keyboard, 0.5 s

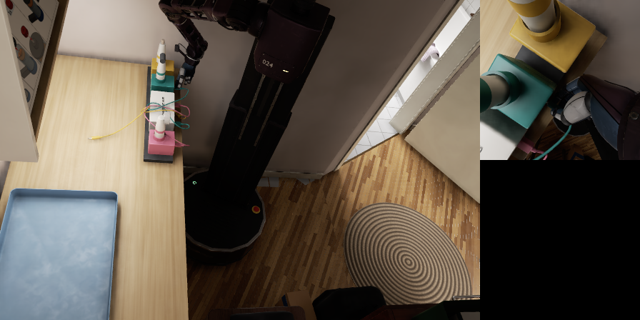R 38 1239 1328, -15 57 -81, -11 80 58, 5, tips 13 31 103, 21 49 105, 5 49 104, -9 36 47, -18 35 42. Base. Camera 1290, 19 77 61, 97 -24 0

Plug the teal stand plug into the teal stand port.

> a2 s1 x5
